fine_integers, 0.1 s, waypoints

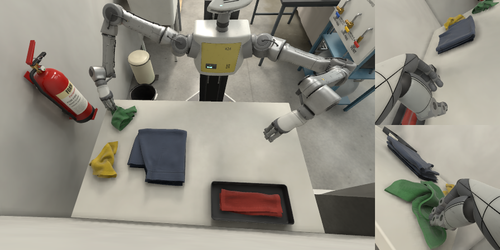R 391 -646 25, 38 18 -91, 82 38 42, 0, tips 18 46 135, 26 52 135, 9 55 137, -11 51 132. L 617 223 193, 5 -9 -99, -47 88 -11, 32, tips 15 -27 134, 25 -75 135, 7 -75 135, -12 -75 131. Base. Camera 991 -107 919, -48 -7 -87, -6 100 -4
39119,-64562,2494,15321,24141,5402,0,1766,4593,13540,2557,5237,13513,868,5537,13705,-1113,5121,13161,61698,22302,19309,-7605,30168,-1603,3183,1465,-2668,13400,2511,-7458,13536,659,-7483,13550,-1172,-7497,13090,0,0,0

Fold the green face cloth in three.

39081,-64496,3787,15304,24184,5354,83,2162,7762,12128,2025,3622,12757,594,4335,13091,-1114,5163,13125,61702,22290,19310,-7604,30167,-1601,3241,1451,-2681,13399,2517,-7511,13511,645,-7537,13517,-1169,-7502,13087,-12,-25,-3
